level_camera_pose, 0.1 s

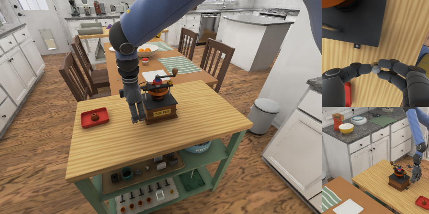R -117 453 506, 0 100 0, 43 0 -90, 14, tips 0 -20 157, 15 16 160, -15 16 160. Base. Head -3 38. Camera 526, 0 62 79, 100 0 0
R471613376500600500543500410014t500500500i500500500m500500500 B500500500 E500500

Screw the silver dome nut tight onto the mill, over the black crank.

R473600379500600500561500421000t500507497i500494497m500492496 E501500
